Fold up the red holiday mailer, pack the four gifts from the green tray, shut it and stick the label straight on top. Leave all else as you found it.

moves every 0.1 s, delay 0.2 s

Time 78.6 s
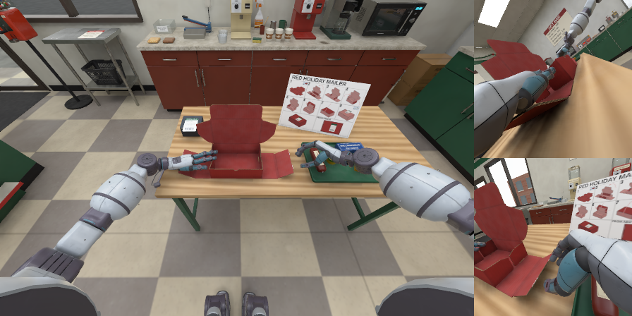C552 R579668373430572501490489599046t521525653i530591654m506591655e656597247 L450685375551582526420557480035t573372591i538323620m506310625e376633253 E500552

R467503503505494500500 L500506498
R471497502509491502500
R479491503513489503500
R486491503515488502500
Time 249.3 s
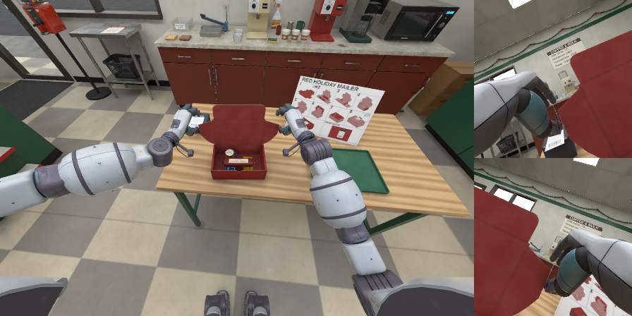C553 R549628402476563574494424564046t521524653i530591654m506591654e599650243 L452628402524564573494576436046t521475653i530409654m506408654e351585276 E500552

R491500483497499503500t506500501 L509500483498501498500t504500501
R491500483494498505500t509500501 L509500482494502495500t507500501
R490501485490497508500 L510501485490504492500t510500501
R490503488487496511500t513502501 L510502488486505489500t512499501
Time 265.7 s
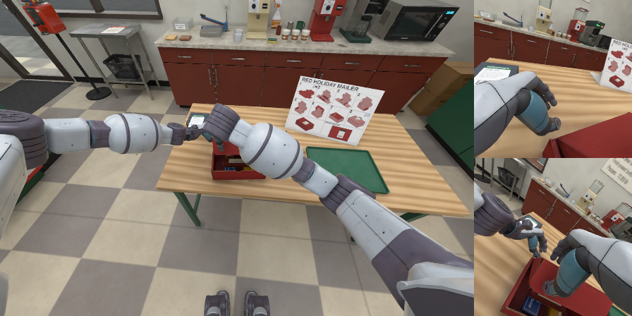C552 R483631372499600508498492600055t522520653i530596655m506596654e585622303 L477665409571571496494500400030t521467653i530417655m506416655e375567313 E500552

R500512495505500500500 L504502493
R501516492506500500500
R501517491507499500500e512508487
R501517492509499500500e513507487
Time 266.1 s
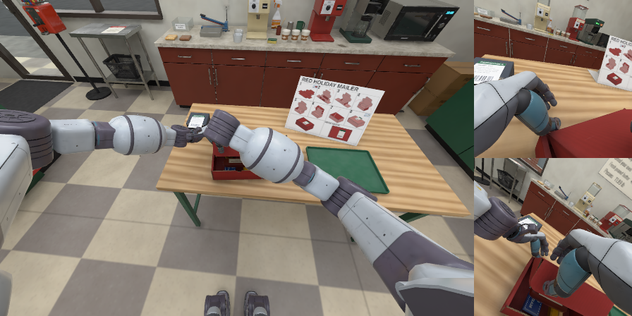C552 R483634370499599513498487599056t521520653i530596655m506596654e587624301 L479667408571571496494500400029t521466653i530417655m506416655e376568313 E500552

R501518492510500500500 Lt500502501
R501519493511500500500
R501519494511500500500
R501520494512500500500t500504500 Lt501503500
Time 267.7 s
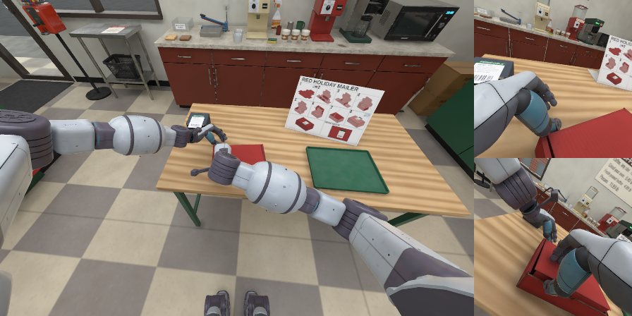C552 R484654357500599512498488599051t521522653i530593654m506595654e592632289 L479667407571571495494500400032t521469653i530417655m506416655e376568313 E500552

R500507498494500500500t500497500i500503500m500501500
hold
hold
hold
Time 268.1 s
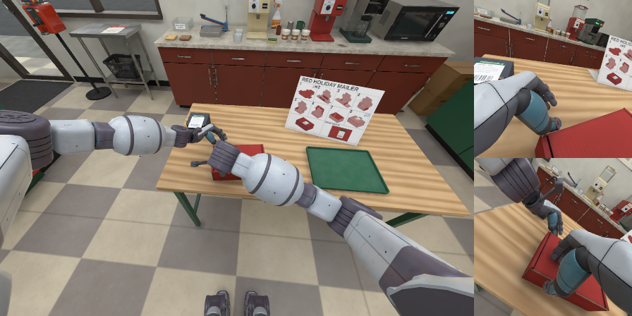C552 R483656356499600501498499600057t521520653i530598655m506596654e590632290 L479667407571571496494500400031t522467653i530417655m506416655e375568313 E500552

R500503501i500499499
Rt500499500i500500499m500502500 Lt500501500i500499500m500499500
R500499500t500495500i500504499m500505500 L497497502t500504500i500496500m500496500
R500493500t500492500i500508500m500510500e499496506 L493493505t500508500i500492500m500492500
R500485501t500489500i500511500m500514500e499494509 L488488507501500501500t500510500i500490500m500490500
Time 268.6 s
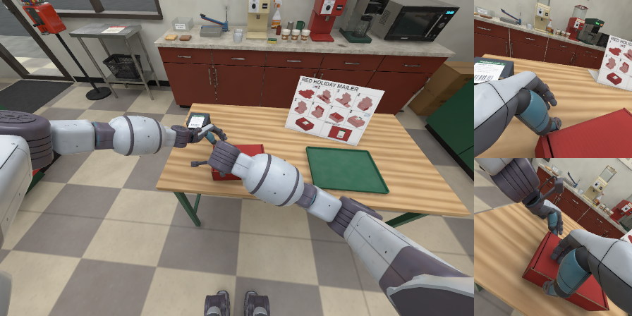C552 R484656356499600501498499600059t521519653i530599654m506597654e590632289 L479667407571571496494500400033t522468653i530415655m506415655e375568313 E500552

R501480502t500489500i500510501m500512500 L486485507501501502500t500511500i500489500m500489500
R506479502499498500500m500507500 L482482503503502506500t500508500
R512480503499496500500 L480478497506502511500
R525482508500493500500 L477474492509502515500
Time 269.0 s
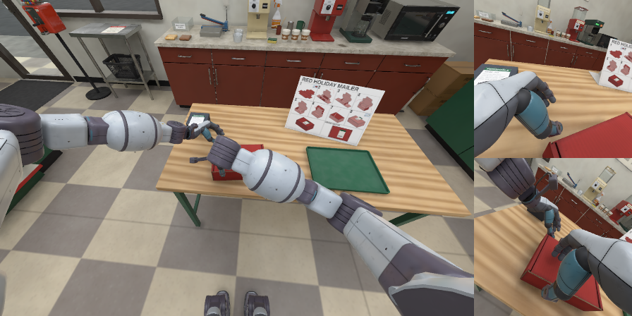C553 R484649356499600500497500600084t521507653i530611655m506611654e590630292 L474661409568573496493502400056t521480653i530403655m506403655e373561313 E500552

R537486511500490500500 L478473489510503516500
R546487514500487500500e551476494 L480474487509505517500
R549487516499486500500e554472492 L484474486508507517500e501444500
R550486517500486500500e553470489 L489473486505509517500e511438504
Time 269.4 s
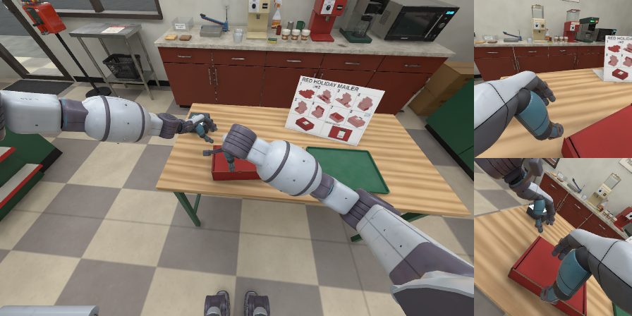C552 R497642360500600500484500599086t521505653i530612655m506612654e604623292 L464651406552585505487513402059t521482653i530402655m506402655e369542312 E500552

R549487517500486500500 L493474485503510517500e520435508
R542489514500488500500 L497477486501510515500e523442508
R533492510499491501500 L499482488499509513500e517458504
R525492508500492501500 L501484491498509511500e511471501
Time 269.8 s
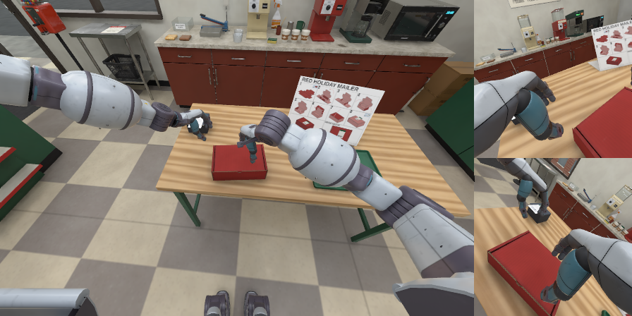C552 R516638366500600500465500594086t521505653i530612655m506612654e623612287 L460641400533594505473515405060t521482653i530402655m506402655e373520313 E500552

R520494507500494500500 L501488491498508509500e508479500
R516495506500495500500 L501490492499506508500e505485499
R510496504 L502492495500504505500e504488499
L502497497e504494501
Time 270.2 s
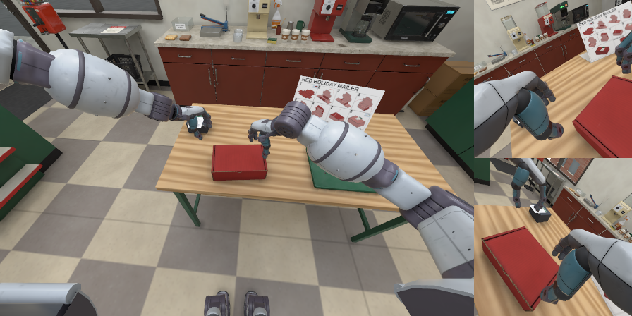C553 R525634369500600501457499590086t521505653i530612655m506612654e631606284 L460635397521598502462510408060t521482653i530402655m506402655e376511312 E500552

R501501500 Le503497501
Le501499500
hold
hold
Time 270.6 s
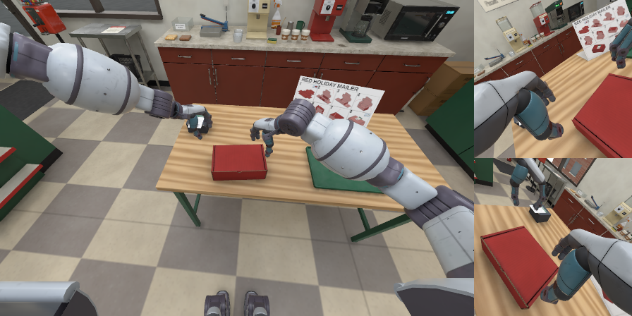C553 R526634370499600500456499590086t521505653i530612655m506612654e632605284 L460634396519598501460509409060t521482653i530402655m506402655e376510312 E500552

hold
hold
L500499500
hold
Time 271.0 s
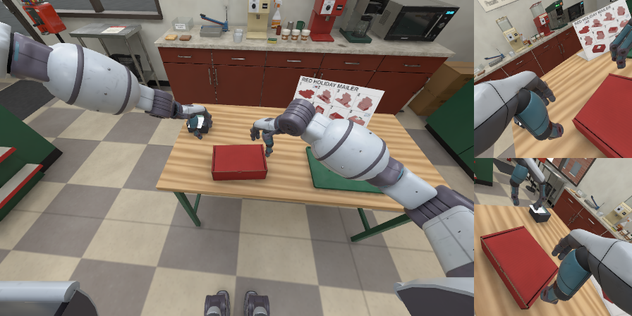C553 R526635370500600500456500590086t521505653i530612655m506612654e632606284 L460635396519598501460509409060t521482653i530402655m506402655e376510312 E500552

hold
L500500500
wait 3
Lt500504501i499494501m500507497
Lt500514501i497484501m500523484
Lt500523501i494476500m501538463
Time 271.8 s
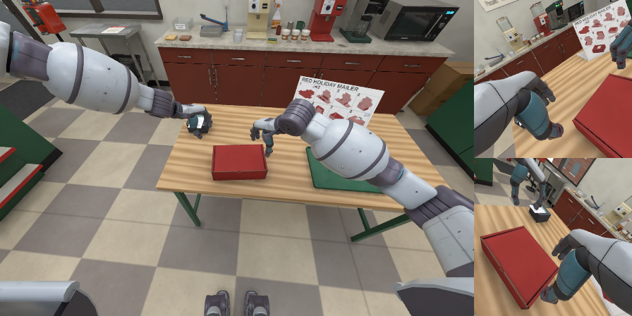C553 R526635370500600500456500590086t521505653i530612655m506612654e632606284 L460634396519598501460509409060t521482653i530402655m506402655e377510312 E500552

Lt500526498i493478498m502535446
Lt500519497i495484496m502520456
hold
Lm501501492
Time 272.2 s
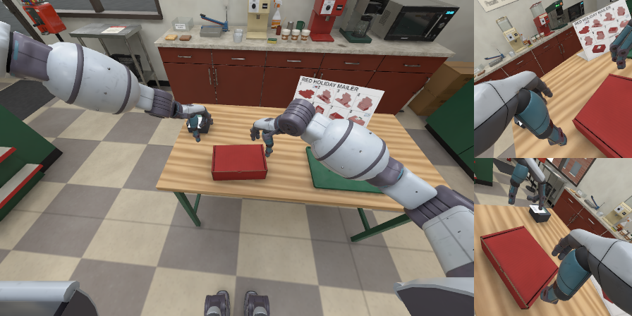C553 R526635370500600500456500590086t521505653i530612655m506612654e632606284 L460634396519598501460509409077t521507654i523376655m507443608e377510312 E500552

hold
hold
R501501502500497500500t500504500i500498500m500497500 L499500501499503502500t500492501i499503500e501500501
R502502503500494500500t500508500i500495500m500494500 L499500502498506502500t500489501i499507500e503499502
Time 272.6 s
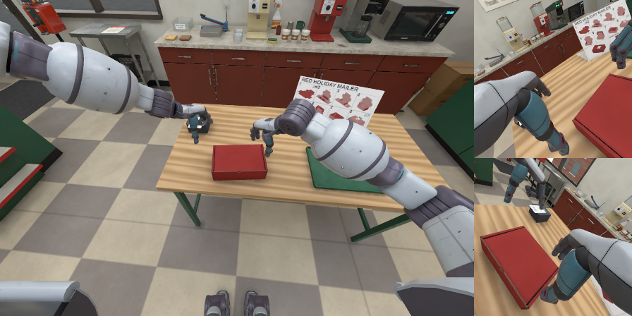C553 R526635370500600500456500590086t521505653i530612655m506612654e632606284 L460634396519598501460509409082t521513652i522376654m509446593e377510312 E500552

R503503504500492500500t500511500i500492500m500490500 L499501503498508502500t500486501i499509500e504499503
R503502504500493500500t500512500i500490500m500489500 L499500503499508502500t500488501i500507499e505498503
R503504504499493500500t500511500i500489500m500489500 L498501503499507502500t500489500i500507499e504500503
R503502504500493500500t500510500i500489500m500489500 L498499503499507502500t500489500i500508500
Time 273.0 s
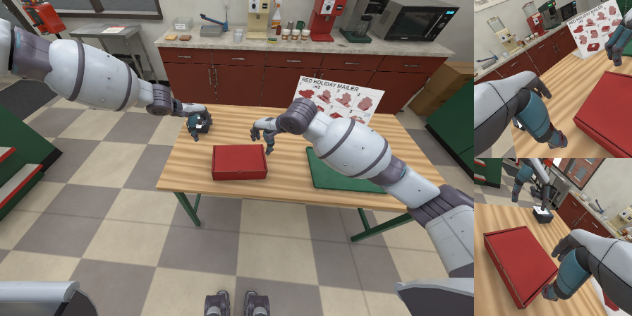C553 R527636371500600500448500586067t521515653i530604655m506602654e633604284 L460635397516599497451506413063t521499653i521386655m509446593e378509313 E500552

R503502504500492500500t500509500i500489500m500489500 L499499503499507502500t500489500i500510500e499506501
R504504504500490500500t500508500i500489500m500489500 L501501503498510503500t500488500i500511500e485527497
R506504506500488500500t500508500i500489500m500489500 L500499506498513503500t500489500i500511500
R507506508500486500500t500509500i500494500m500495500 L496502505497515504500t500490500i500511500e474554492
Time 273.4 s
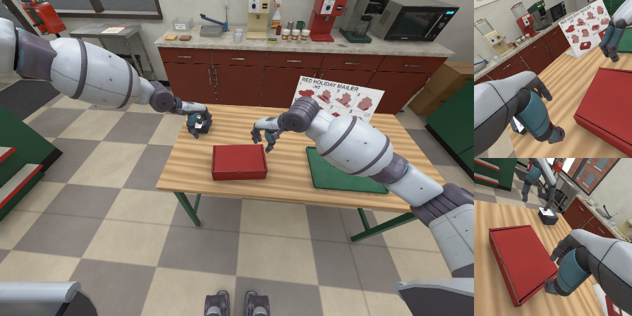C552 R528637373500600500439500579043t521527653i530590655m506589654e634602284 L459634399512599495442503418044t521486653i521397655m509446593e376513313 E500552

R506505510500483500500t500502500i500494500m500495500 L495498507498517504500t500491500i501511500e486541496
R507505510500481500500t500503500i500496500 L496498507498519505500t500491500i501511500
R509506510500481501500t500500499m500499500 L498500507497520505500t500491500i501511500
R509506510499481501500t501509498i500494498m500497499 L498501508497520506500t500491500i501511500
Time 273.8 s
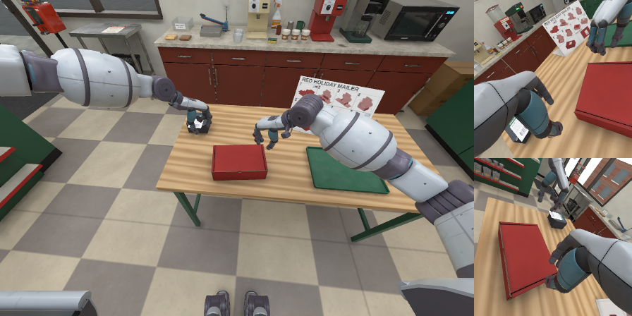C553 R531639376501600500422500563029t521533653i530582655m506581654e636599285 L457634400504599489425496433026t521474653i522411655m509446593e371530312 E500552

R508507510499481500500t500501500i500499500m500499500 L498500508497519506500t500491500i501506500
R507507510500480500500t500501500i500498499m500499500 L497500507498519506500t500497500i501504500e518508514
R508507510500481500500t500506499i500495499m500497499 L496500507498519506500t500496500i500502500e519505514
R508506510500481500500t500499500i500502500m500501500 L496500507499519506500t500498499i500504499m500500499e520504514
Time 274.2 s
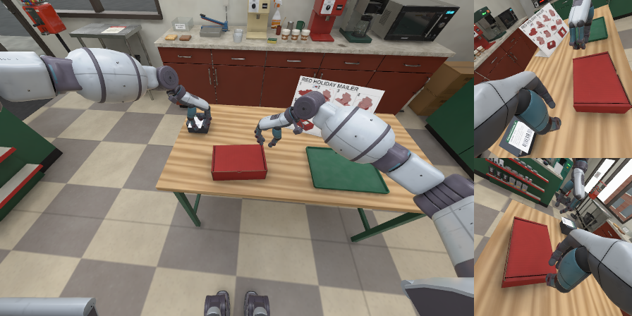C553 R534641380500600500408500540023t522536653i530579654m506580654e634598289 L455634403492599486411487456012t521465653i523420655m509446593e376536317 E500552

R508506510500481499500t500499501i500503501 L497501507499519506500t500500499i500501500e520504514
R507505510500482499500m500502501 L497500507500519506500t500499500i500499500e519503513
R506505507499487500500 L497501506500520507500i500499500e520502513
R503503504499492500500 L496501506500519507500m500500501e520501512
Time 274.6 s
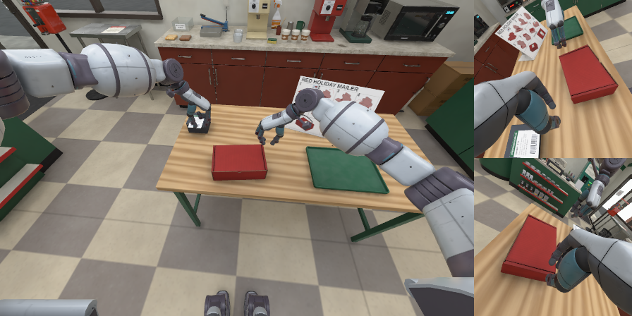C552 R537644384500600501401500515024t521536653i530580655m506580654e630597294 L453634406481597488404479481010t522464653i523422655m509446592e383538322 E500552

R502500502 L497499506501519507500t500499500e520499511
L497499505501519507500e518499510
L497500505502519507500e517498509
R500501499500500500500 L496502505502519506500e515498508
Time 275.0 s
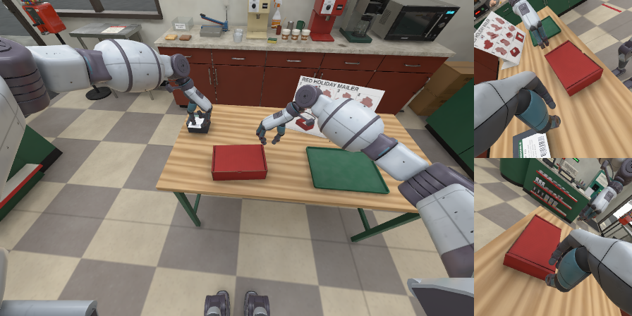C553 R538644385500600500400500508024t521536653i530580655m506581655e628597296 L452634409470595496405470507009t522463653i524422655m509446593e391538326 E500552

L496500506502519506500
L495501505502519506500
L496503504503519506500
L495501505504519506500
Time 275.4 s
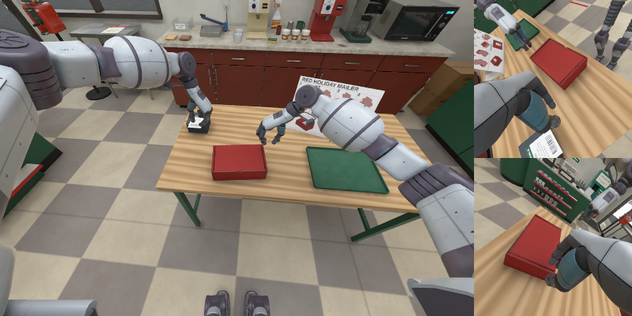C553 R538645385500600500400500508024t521536653i530580655m506581655e628597295 L450635411463592508413462530009t522463653i524422655m509446593e396538329 E500552

L496501505504519505500e506495503
L495503504504519505500e505495502
R500500500 L495504504504519505500e503496501
L495503505505519504500e500496499
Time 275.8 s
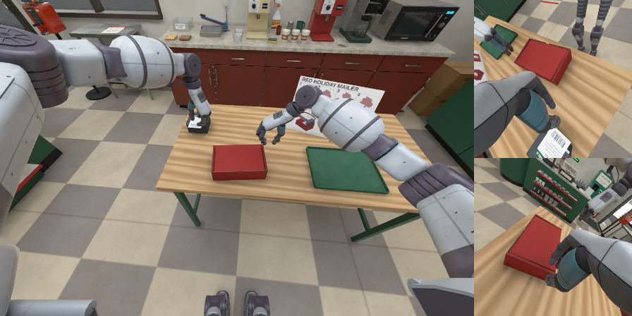C552 R538645385500600500400500508024t521536653i530580655m506581655e628597295 L447635413460589523427454550009t522463653i524422655m509446593e398537330 E500552

L494505505505520504500
L494506504505519503500
L494506504506519503500
L494506504506519503500
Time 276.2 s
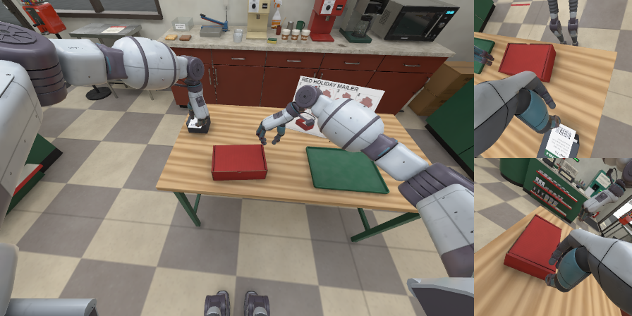C553 R538645385500600500400500508024t521536653i530580655m506581655e628597295 L445637416464584540445446564009t522463653i524422655m509446593e397536330 E500552

L494507504506519502500e492497496
L494507505506519502500
L493508505507519502500
L493509504506519501500
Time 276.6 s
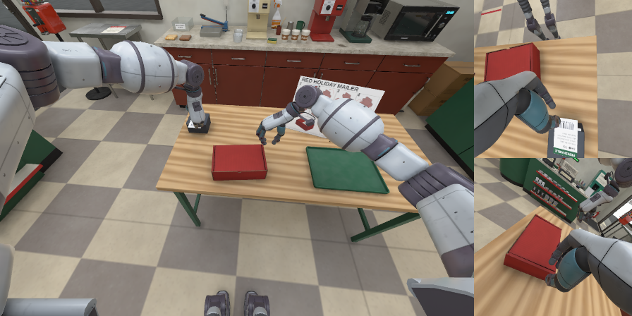C553 R538645385500600500400500508024t521536653i530580655m506581655e628597295 L443639419474579555465439571009t522463653i524422655m509446593e394536328 E500552

L493510504506519501500
L493509505506519501500e487501493
L493509505507519501500e487501493
L493509505507519501500e487503493
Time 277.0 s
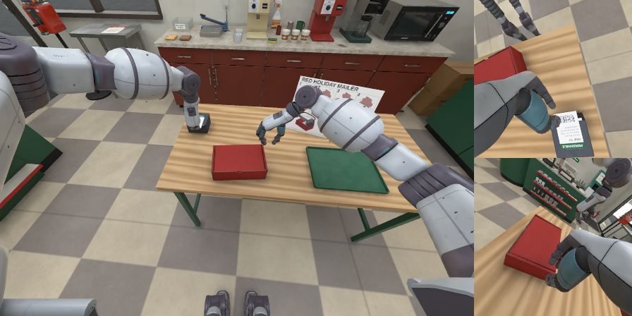C553 R538645385500600500400500508024t521536653i530580655m506581655e628597295 L441643421489574567486432572009t522463653i524422655m509446593e389537325 E500552

L493511505507518501500e487506492
L495515504505516500500e490508494
L496518502503510500500
L498516501
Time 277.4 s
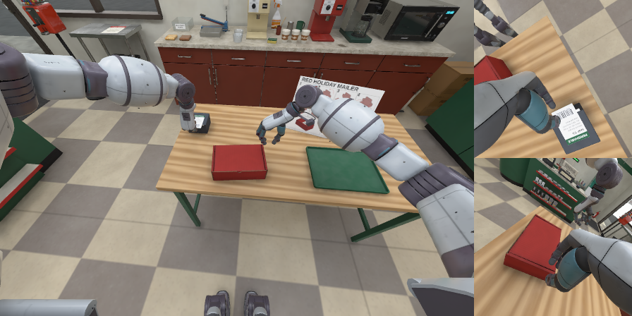C552 R538645385500600500400500508024t521536653i530580655m506581655e628597296 L440647424505567574504426567009t522463653i524422655m509446593e385539323 E500552

L500508501
hold
hold
hold
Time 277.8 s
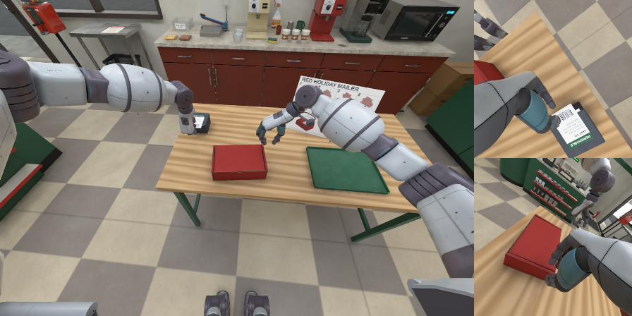C553 R538644385500600500400500508024t521536653i530580655m506581655e628597295 L439651424508567574507425566009t522463653i524422655m509446593e384541322 E500552

hold
L500501500
hold
L500502500
hold
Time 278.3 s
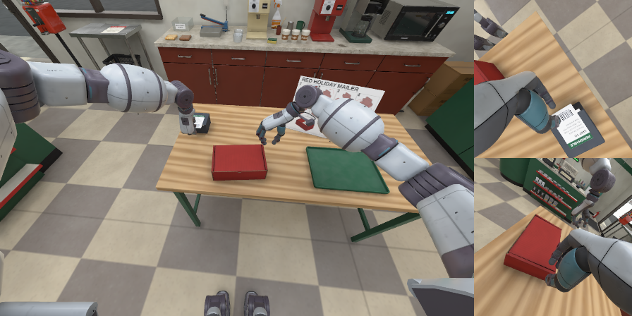C553 R538644385500600500400500508024t521536653i530580655m506581655e628597295 L439651424508567574507425566009t522463653i524422655m509446593e384541323 E500552

hold
hold
L497504503t500498500i500501500
L495510505t500497499i500502499m500500499
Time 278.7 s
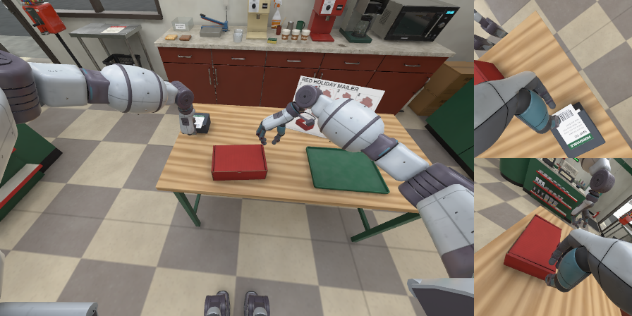C553 R538644385500600500400500508024t521536653i530580655m506581655e628597295 L439651424508567574507425566009t522463653i524422655m509446593e384542323 E500552

L496518505t501489497i502510497m500500497
L498521504500499500500t500499500i500501500m499500500
L500517507t500495499i500504499m500500499
L501510509t501488497i502510497m500500497
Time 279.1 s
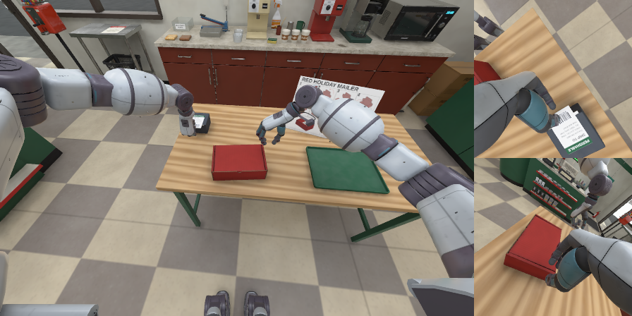C553 R538645385500600500400500508024t521536653i530580655m506581655e628597295 L438657426508567574507426567000t522456651i525428653m509446591e386546323 E500552

L502503511t499503501i499496501m500500501e511503506
L501501510t499501500i499497501m500500501
Lt499509502i498491503
L500503503i499497501m500500501
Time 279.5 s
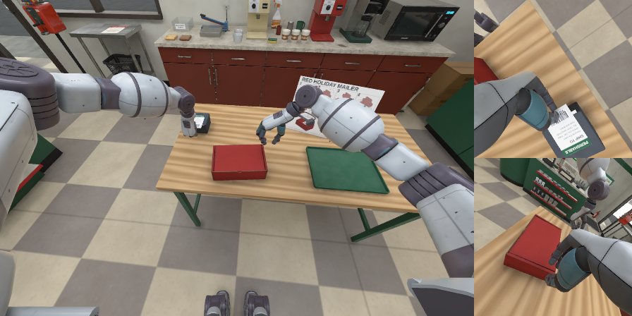C552 R538644385500600500400500508024t521536653i530580655m506581655e628597296 L438660430507567574506425566000t522456652i524427654m508446592e390548326 E500552

hold
Lt500502501
hold
hold
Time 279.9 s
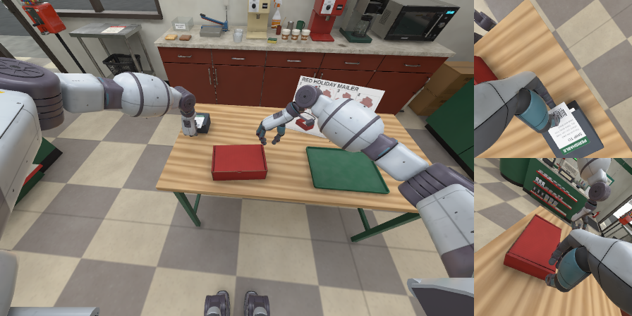C553 R538645385500600500400500508024t521536653i530580655m506581655e628597295 L438660430507567574506425566006t521461653i524424655m508446593e390549326 E500552

Lt500499500
L501499501
hold
L500499500
hold
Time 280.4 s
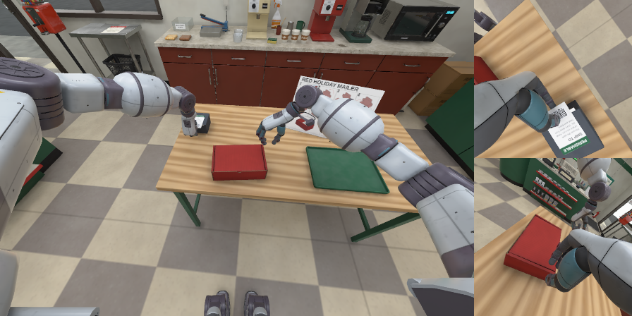C553 R538645385500600500400500508024t521536653i530580655m506581655e628597295 L438660430507567574506425566005t521461653i524424655m508446593e390548326 E500552

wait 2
Lt500496500i500502500
Lt500495500i500504500
Lt500495500
Lt500500499i501504500
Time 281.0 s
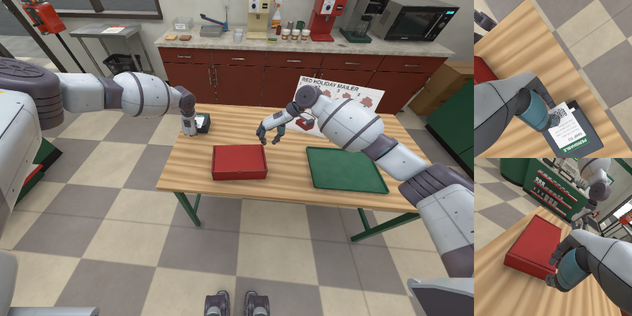C553 R538645385500600500400500508024t521536653i530580655m506581655e628597295 L438660430507567574506425566003t521459653i524424655m508446593e390548326 E500552

Lt500501499i501504500
Li501504500
Lt500501500i500504500
Li500504500
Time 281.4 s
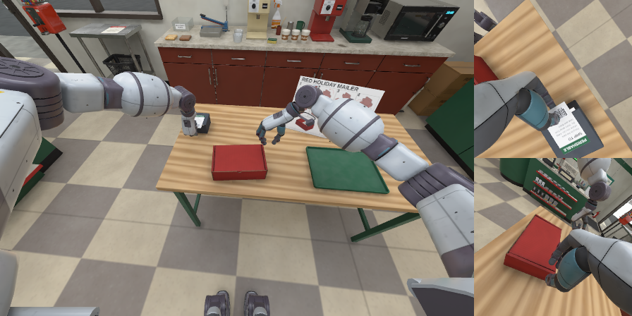C552 R538645385500600500400500508024t521536653i530580655m506581655e628597295 L438660430507567574506425566000t521458653i525429655m508446593e390549326 E500552

Li500504500
Lt500497500i500503499m500500499
Lt501492498i501506497m500500496
Lt501488497i502510496
